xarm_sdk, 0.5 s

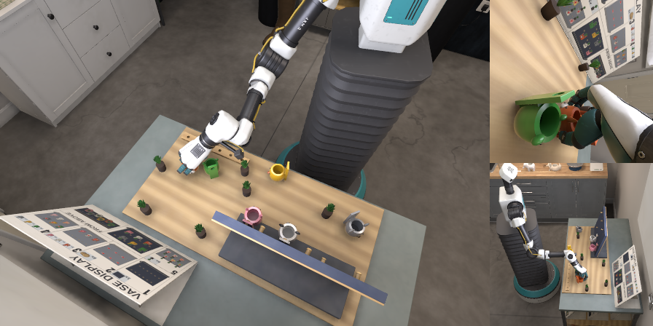R 432 -566 42, -20 -42 -89, 89 -45 1, 47, tips 15 13 124, 23 75 126, 6 75 125, -10 40 61, -21 40 55. Base. Camera 885 -269 914, -49 -11 -86, -21 98 -1
arm.set_servo_cartesian([432.3, -565.9, 41.7, 179.5, 27.6, 63.2])
arm.set_gripper_position(416)
arm.move_thumb(14.9, 13.2, 124.3)
arm.move_index(23.5, 75.1, 125.6)
arm.move_middle(5.9, 75.2, 125.3)
arm.move_ring(-9.9, 39.7, 61.0)
arm.move_little(-20.8, 39.5, 55.1)
base.move(0.0, 0.0, 0.0)

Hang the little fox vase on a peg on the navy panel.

arm.set_servo_cartesian([432.2, -565.1, 49.4, 179.8, 27.9, 72.8])
arm.set_gripper_position(285)
arm.move_thumb(15.8, 25.0, 123.3)
arm.move_index(22.8, 69.7, 125.1)
arm.move_middle(5.9, 68.9, 123.9)
arm.move_ring(-9.9, 40.2, 57.7)
arm.move_little(-21.0, 40.0, 52.8)
